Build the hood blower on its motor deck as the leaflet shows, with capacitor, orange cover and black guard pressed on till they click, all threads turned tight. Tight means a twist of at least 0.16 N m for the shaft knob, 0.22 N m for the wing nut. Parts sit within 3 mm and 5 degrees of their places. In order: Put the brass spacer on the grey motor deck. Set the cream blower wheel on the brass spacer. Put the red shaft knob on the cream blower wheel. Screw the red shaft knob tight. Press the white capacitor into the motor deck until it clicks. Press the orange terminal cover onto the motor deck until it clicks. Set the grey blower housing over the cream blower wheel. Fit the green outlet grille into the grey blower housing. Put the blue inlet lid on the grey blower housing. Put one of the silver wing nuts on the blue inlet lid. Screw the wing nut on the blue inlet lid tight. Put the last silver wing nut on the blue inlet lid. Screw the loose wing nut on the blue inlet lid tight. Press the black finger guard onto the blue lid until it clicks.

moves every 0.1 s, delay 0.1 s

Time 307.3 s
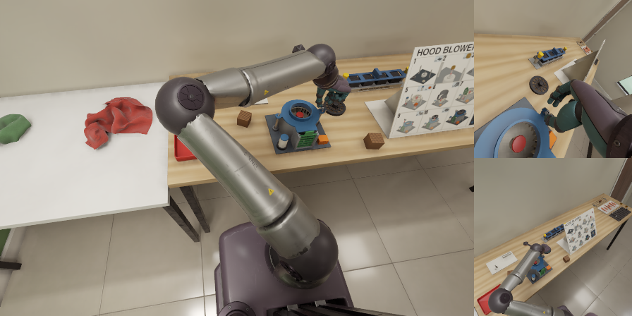C559 R577631384504600503579495562023t515528625i523566625m507566625r490540564l478539558e486559312

R500501497500450500500e599416456
R500499497501448500500e603436462
R500497497501446500500
R501495497502441500500e571481494
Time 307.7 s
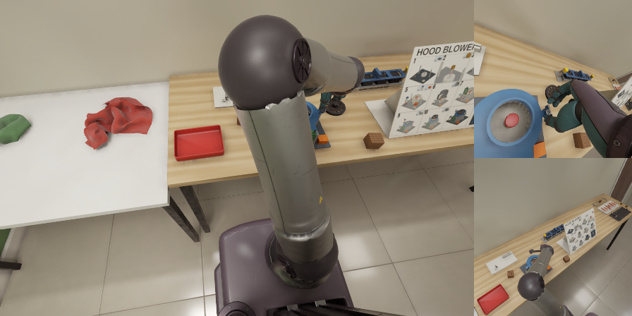C559 R576631384501600504539496592023t515528625i523566625m507566625r490540566l478539559e510538302

R501495498502435500500e554499516
R502497498502431500500e545511535
R502499498502429501500
R503500497501428501500
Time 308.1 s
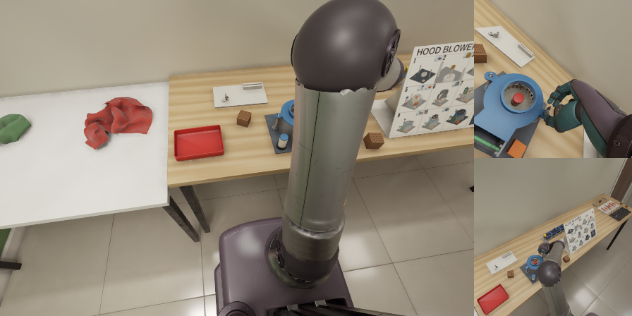C559 R576630384499600505469495595023t515528625i523566625m507566625r490540566l478539559e530535304

R503501496500429501500e539533549
R504504495499438501500e533533544
R503507495498450501500e525530536
R502512496498468501500e517522525
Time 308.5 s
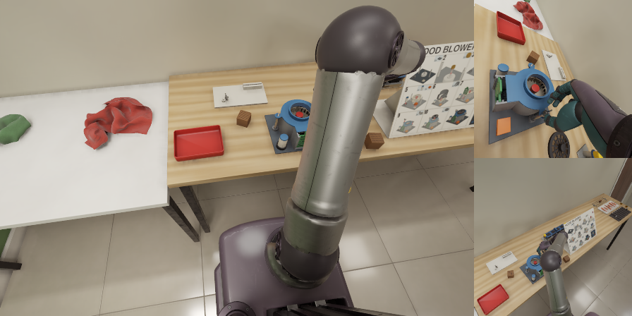C559 R576630383496600504412494547023t515528625i523566625m507566625r490540566l478539559e543543318

R501515498t500505500i500495500m500495500e509515517
R499514498t500506500
R500511499t500506500i500495500m500495500
R500507498t500505500i500495500m500495500
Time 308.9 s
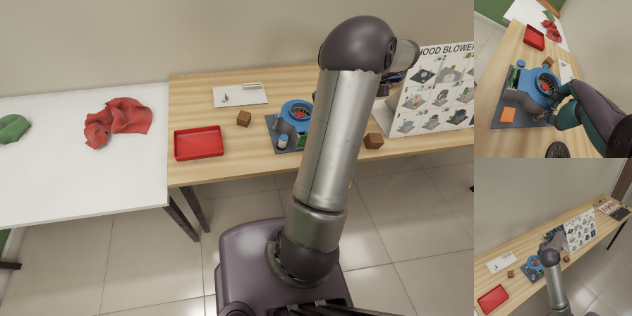C559 R577635382494600502404494528014t515532625i524561625m507562625r490540566l478539559e547549325

R500503499500500500500t501511496i499494498m499495498r500500499
Rt503525489i498489495m499489494r500500497l501501498
Rt503527487i498489495m499488493
Rt503528487i499491496m499486493r500500497l501501497
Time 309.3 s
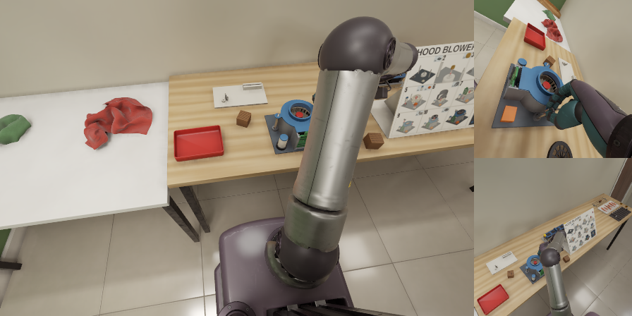C559 R577636382494600501404494528003t517538623i522553623m506560624r490540563l479540558e547550325

Rt503533482i498489495m499482490r500500497
R498499500500505500500m499481490l500500498
R498499500500516500500t502533483r500500497l500500498
R497499500501532500500t501530485i498492497m497484492l500500498
